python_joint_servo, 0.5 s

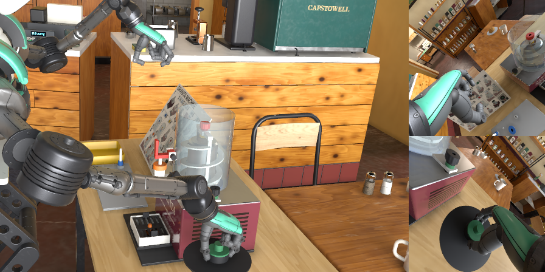R joints 69 67 -91 97 -125 36 -145, 523 -304 115, 0 0 -100, 98 20 -1, 44, tips 15 18 124, 24 77 125, 6 76 125, -10 42 56, -22 42 51. L joints 56 54 -24 116 63 -98 28, 477 246 421, 0 0 -100, -98 18 0, 29, tips 16 -16 107, 16 -78 108, 6 -44 74, -10 -40 66, -22 -39 60. Torso joints 333. Base. Camera 117 -1238 790, 32 88 -36, 95 -32 8
right.servo_j([1.196, 1.163, -1.583, 1.688, -2.175, 0.626, -2.529])
right.gripper.move(0.044)
right.move_thumb(0.015, 0.018, 0.124)
right.move_index(0.024, 0.077, 0.125)
right.move_middle(0.006, 0.076, 0.125)
right.move_ring(-0.010, 0.042, 0.056)
right.move_little(-0.022, 0.042, 0.051)
left.servo_j([0.979, 0.936, -0.417, 2.026, 1.094, -1.719, 0.492])
left.gripper.move(0.029)
left.move_thumb(0.016, -0.016, 0.107)
left.move_index(0.016, -0.078, 0.108)
left.move_middle(0.006, -0.044, 0.074)
left.move_ring(-0.010, -0.040, 0.066)
left.move_little(-0.022, -0.039, 0.060)
torso.move(0.333)
base.move(0.000, 0.000, 0.000)

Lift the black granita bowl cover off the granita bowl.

right.servo_j([1.064, 1.052, -1.604, 1.514, -2.306, 0.479, -2.449])
right.gripper.move(0.029)
right.move_thumb(0.016, 0.038, 0.120)
right.move_index(0.024, 0.068, 0.124)
right.move_middle(0.006, 0.065, 0.122)
right.move_ring(-0.010, 0.043, 0.055)
right.move_little(-0.021, 0.041, 0.052)
left.servo_j([0.978, 0.937, -0.416, 2.027, 1.095, -1.718, 0.492])
left.gripper.move(0.030)
left.move_middle(0.006, -0.043, 0.074)
left.move_ring(-0.010, -0.040, 0.067)
left.move_little(-0.021, -0.039, 0.060)
